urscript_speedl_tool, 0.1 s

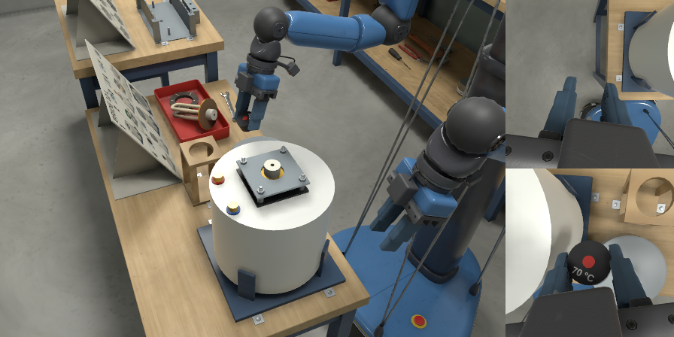R -6 705 898, -22 94 -26, -61 7 79, 42. L 217 608 485, -37 93 -8, -22 0 98, 30. Base. Camera 1691, 1 69 72, 100 -1 0

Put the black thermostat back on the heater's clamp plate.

speedl(in_tool([0.132, -0.220, -0.068, 0.04, 0.59, -0.36]), a=5) # right
rq_move(150) # right
speedl(in_tool([0.000, 0.000, 0.000, 0.00, 0.00, 0.00]), a=5) # left
rq_move(174) # left
set_base([0.000, 0.000, 0.00])
